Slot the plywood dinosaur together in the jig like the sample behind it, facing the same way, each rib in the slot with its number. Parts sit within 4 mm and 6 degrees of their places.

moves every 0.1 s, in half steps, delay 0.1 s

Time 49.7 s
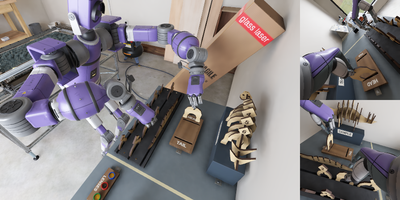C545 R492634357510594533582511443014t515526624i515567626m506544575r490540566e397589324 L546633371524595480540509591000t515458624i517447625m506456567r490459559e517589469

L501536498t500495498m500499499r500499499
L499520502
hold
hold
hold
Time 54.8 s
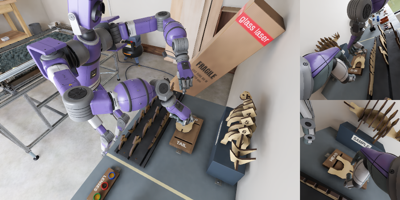C545 R535649365501600507590502456018t517524606i517571607m506544574r490540567e440592343 L533627403501598480474520594015t515474624i515432626m506456574r490460566e514580508

R568524516486492501500 L479482561496468520500
R552518510489494501500 L478480563496466520500
R532510506493496499500 L479480561496466520500
R514506502 L479482561496466520500
R504502501498500499500 L477482561497466521500
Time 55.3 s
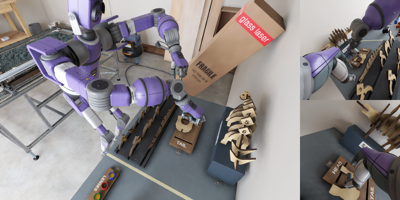C545 R545652367500600500592500460018t517524606i517571607m506544574r490540567e450594354 L528622419491596474444517581015t515474624i515432626m506456574r490460566e507580524

L477482561497468521500
L479482561496468520500
L479482561497468519500
L478482563496466520500
L478482560496468520500
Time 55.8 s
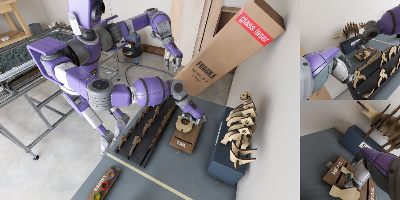C545 R545652367500600500592500460018t517524606i517571607m506544574r490540567e450594354 L522618433484593468423509563015t515474624i515432626m506456574r490460566e496584538

L480484557497470519500
L485488542498476514500
L491492526499484510500
L497498510500492506500
L500500503
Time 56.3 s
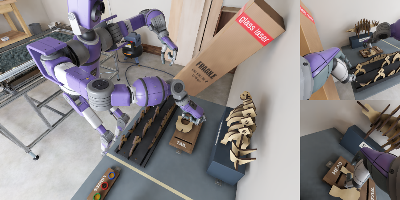C545 R545652367500600500592500460018t517524606i517571607m506544574r490540567e450594354 L519615443481591462412501547015t515474624i515432626m506456574r490460566e489586545

hold
hold
hold
R500510500
R501520498
R501526498 L500500500
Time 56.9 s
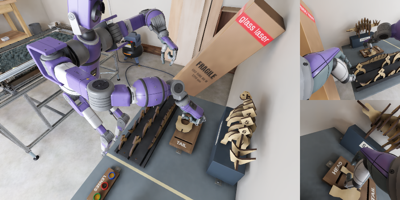C545 R545654367500600500592500460018t517524606i517571607m506544574r490540567e450595354 L519615442480591463412500547015t515474624i515432626m506456574r490460566e490586545

R500526500
R499522502
R500516500
R501508498
hold
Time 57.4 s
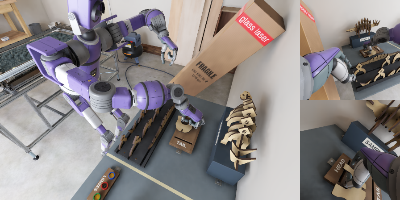C545 R545659367500600500592500460018t517524606i517571607m506544574r490540567e451597355 L519615442480591463412500547015t515474624i515432626m506456574r490460566e490586545

R500500500
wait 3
R500502500
hold
R500504500
hold
R500504500
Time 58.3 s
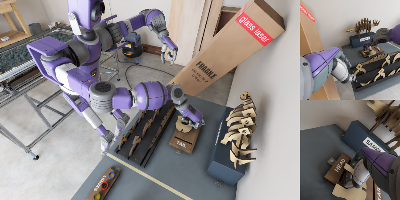C545 R545659367500600500592500460018t517524606i517570607m506544574r490540567e451598355 L519615442480591463412500547015t515474624i515432626m506456574r490460566e490586545

R500504500
hold
Ri500500501
hold
hold
Rt500505500i500495501
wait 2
Ri500495500
Rt500501500i500495500
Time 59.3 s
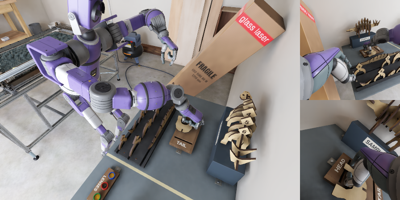C545 R545659367501600500592499460011t517529606i517565608m506543574r490540567e451598355 L519615442480591463412500547015t515474624i515432626m506456574r490460566e490586545

R499502502t500502500
Rt500503500i500495500
Rt500504500
Rt501500500i500500501
R500504500t500501499i500499499r500500499
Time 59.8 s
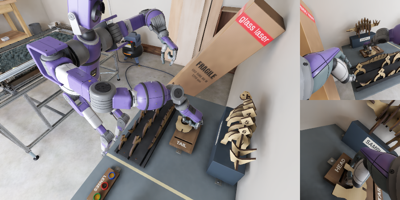C545 R545659367500600500591500460006t517531607i518561608m506543574r490540567e451598355 L519615442480591463412500547015t515474624i515432626m506456574r490460566e490586545

Rt501502498i501497498m500500497r500500497
R500502500
Rt500503499i500496499m500500497r500500497
R500502500i500496499m500500497r500500497
Rm500500497r500500497
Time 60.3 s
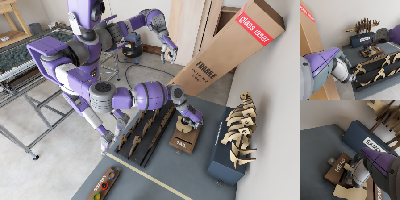C545 R545659367500600500592500460005t518532606i518560607m506543570r490540563e451598355 L519615442480591463412500547015t515474624i515432626m506456574r490460566e490586545

Rm500500497r500500497
Rm500500497r500500497
hold
hold
Rm500501498r500501499
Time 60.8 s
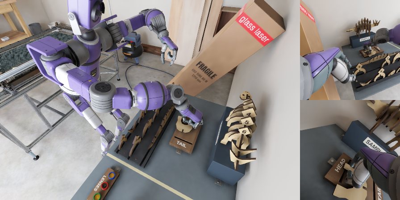C545 R545659367500600500592500460005t518532606i518560607m506545564r490541558e451598355 L519615443480591463412500547015t515474624i515432626m506456574r490460566e490586545

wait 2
R498498499r500501499
R498494499
R500488500
R502482501t500500499i501498499m500500501r500500501
R500480500m500500502r500500502
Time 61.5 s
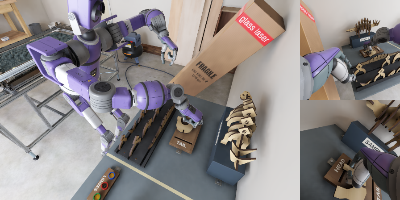C545 R545657367500600500592500460005t518532606i518560607m506545565r490542558e451597354 L519615442480591463412500547015t515474624i515432626m506456574r490460566e490586545

R501478498m500499503
R501474498t500502500i500497500r500499502
R500466500
R499458502
R500454500
